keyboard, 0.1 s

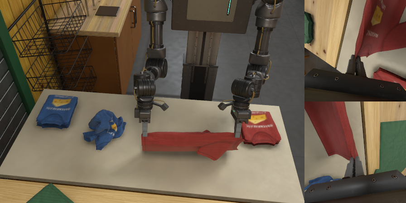R -37 1010 857, -2 92 -40, -2 -40 -92, 4. L 360 1007 848, -3 91 -41, 2 41 91, 4. Base. Camera 1205, 0 69 72, 100 0 0

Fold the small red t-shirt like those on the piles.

R> d4 r12 s9 k2 x3 L> d4 r11 s5 k2 x3
